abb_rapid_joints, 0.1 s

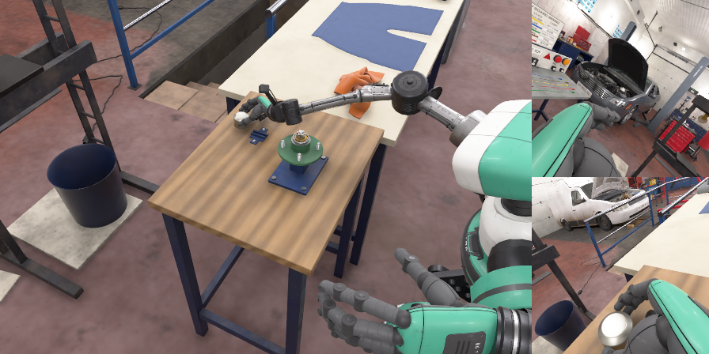R joints 116 43 -117 63 42 -49 149, 813 -414 880, 78 12 -61, 16 -99 0, 50, tips 15 14 124, 24 79 126, 6 79 125, -10 40 66, -22 39 60. L joints 67 77 28 114 83 -88 91, 401 382 1323, 73 -64 -25, -68 -71 -17, 96, tips 15 12 123, 21 -106 124, 4 -106 125, -13 -107 122, -28 -104 102. Torso joints 131. Base. Camera 440 675 1763, 19 -68 -71, -97 -25 -1
T_ROB_R: MoveAbsJ [116.2,43.0,-116.6,63.2,42.4,-49.4,148.6], vmax, fine, tool0;
T_ROB_R: g_MoveTo 49.8;
T_ROB_R: Set_thumb [15.3,14.5,124.2];
T_ROB_R: Set_index [23.7,79.2,125.6];
T_ROB_R: Set_middle [5.8,79.4,125.3];
T_ROB_R: Set_ring [-9.8,40.1,66.2];
T_ROB_R: Set_little [-21.6,39.0,60.0];
T_ROB_L: MoveAbsJ [67.3,77.4,28.4,114.3,82.6,-88.0,90.8], vmax, fine, tool0;
T_ROB_L: g_MoveTo 96.0;
T_ROB_L: Set_thumb [15.0,12.0,123.1];
T_ROB_L: Set_index [21.1,-105.6,124.2];
T_ROB_L: Set_middle [4.0,-106.2,125.3];
T_ROB_L: Set_ring [-12.6,-106.9,121.5];
T_ROB_L: Set_little [-28.1,-104.4,102.2];
Set_torso [130.6];
Set_base [0.0,0.0,0.0];

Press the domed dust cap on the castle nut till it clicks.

T_ROB_R: g_MoveTo 34.1;
T_ROB_R: Set_thumb [15.8,25.3,123.2];
T_ROB_R: Set_index [23.2,74.7,125.1];
T_ROB_R: Set_middle [5.9,75.0,124.4];
T_ROB_R: Set_ring [-9.9,40.1,64.7];
T_ROB_R: Set_little [-20.6,39.0,58.0];
